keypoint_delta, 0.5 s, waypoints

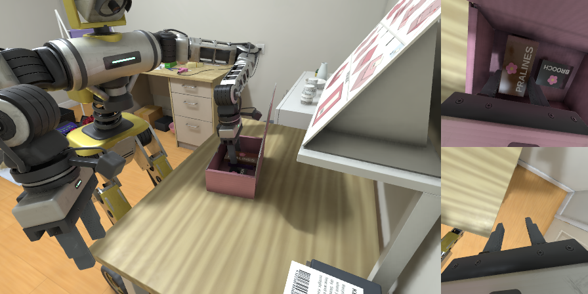R -201 311 227, 14 98 -10, 17 -12 -98, 45. L 46 436 660, 16 99 -5, -27 0 -96, 54. Base. Camera 473, -1 52 85, 100 1 0

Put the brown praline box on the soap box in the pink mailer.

L500501500497500488503500512 B500500500
